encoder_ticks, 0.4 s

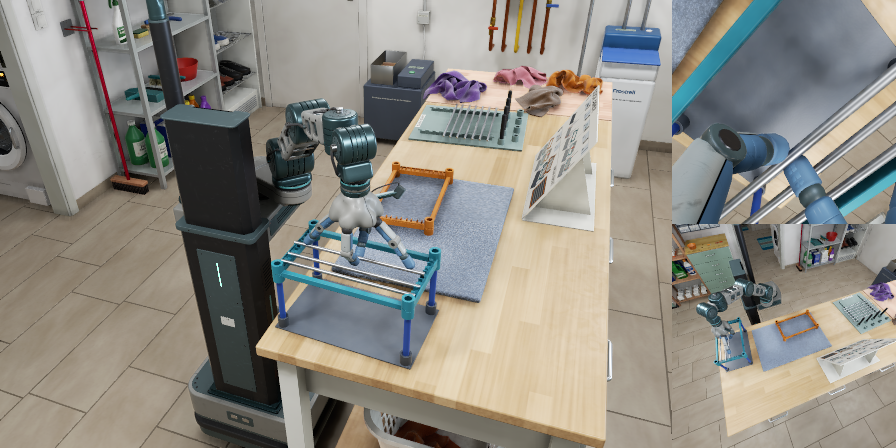R joints 115 22 40 44 2 95 44, -363 -475 1063, 0 -1 -100, -100 7 0, 2, tips 0 -8 156, 117 0 143, 0 13 156, -117 0 144. Torso joints 572. Base. Camera -1321 -835 1812, 77 33 -55, 37 -93 -4
3359,2297,2505,2554,2073,3131,2554,2,0,-8,156,117,0,143,0,13,156,-117,0,144,572,0,0,2048

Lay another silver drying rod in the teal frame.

3356,2301,2503,2560,2074,3126,2552,0,0,3,150,111,0,148,0,-10,141,-111,0,148,572,0,0,2048
